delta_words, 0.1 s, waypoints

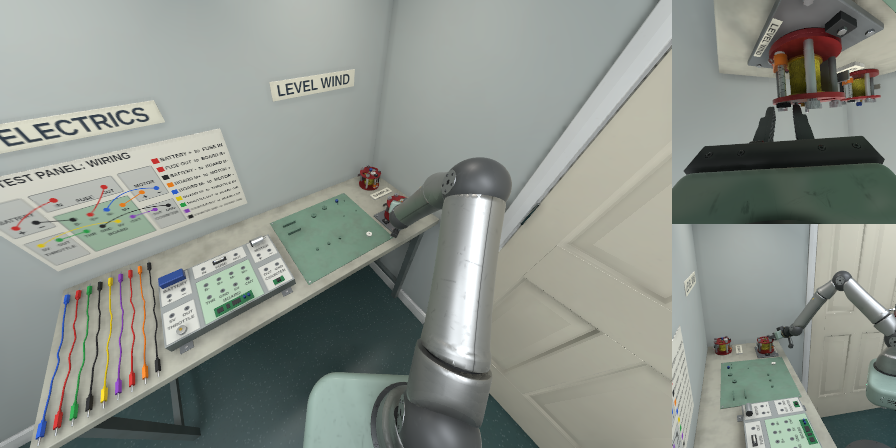R 299 616 712, 38 47 80, -90 0 43, 25. Head 2 45. Camera 719, 0 71 70, 100 0 0

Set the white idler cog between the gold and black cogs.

R left 11 up 27 near 1 tipnear 3 cw 4 tipleft 8 E498499
